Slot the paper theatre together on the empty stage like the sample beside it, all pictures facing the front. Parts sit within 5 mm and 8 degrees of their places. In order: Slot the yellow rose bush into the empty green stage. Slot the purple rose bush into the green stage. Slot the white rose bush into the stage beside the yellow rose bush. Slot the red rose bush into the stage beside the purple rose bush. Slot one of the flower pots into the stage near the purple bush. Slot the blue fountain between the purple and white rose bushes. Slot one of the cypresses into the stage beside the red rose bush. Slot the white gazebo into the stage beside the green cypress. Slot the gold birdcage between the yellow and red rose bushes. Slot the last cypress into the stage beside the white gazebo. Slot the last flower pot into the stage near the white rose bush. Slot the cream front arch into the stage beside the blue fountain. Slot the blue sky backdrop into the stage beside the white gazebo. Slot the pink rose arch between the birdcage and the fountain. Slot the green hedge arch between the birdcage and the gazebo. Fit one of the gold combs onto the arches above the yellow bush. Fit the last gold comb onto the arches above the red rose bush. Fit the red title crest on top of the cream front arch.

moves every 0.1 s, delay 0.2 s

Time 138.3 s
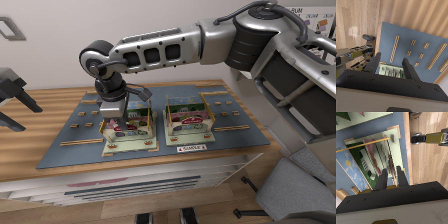C546 R470576307495600501511502401026e544513306 L405563301500600500489500599060e377521235 E494546

R543479499499500498517
R548484499
R549489499500500498510
R549492498500500498500
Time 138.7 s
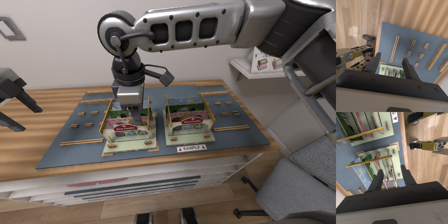C546 R486565307496600501511501401048e557507306 L405563301500600500489500599060e377521235 E494546

R549494498499500498500
R550496499499500498500
R547497499e543500485
R542498499e538501484
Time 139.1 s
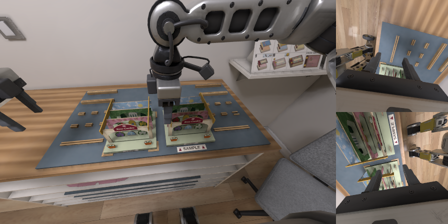C546 R510562306498600500511501401058e583506303 L405563301500600500489500599060e377521235 E494546

R533499499500500498503e529502487
R522500499
R511500500
hold
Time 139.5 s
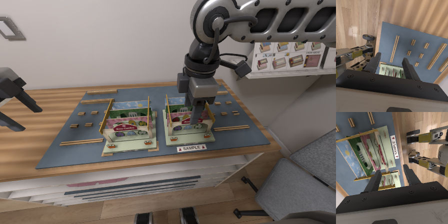C546 R524561306500600501511501401061e594506298 L405562301500600500489500599060e377521235 E494546

hold
R500500500
hold
hold
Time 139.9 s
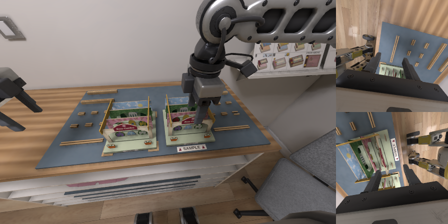C546 R526561306500600501511500401061e597507296 L405562301500600500489500599060e377521235 E494546

hold
hold
hold
hold
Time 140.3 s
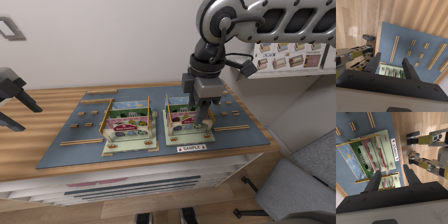C546 R526561306500600500511500401061e597507296 L405562301500600500489500599060e377521235 E494546

hold
hold
hold
hold
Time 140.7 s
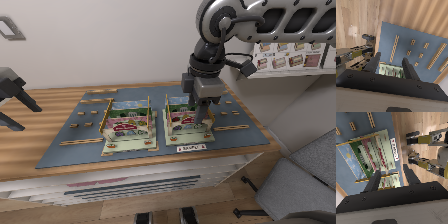C546 R526561306500600500511500401061e597507296 L405562301500600500489500599060e377521235 E494546

done
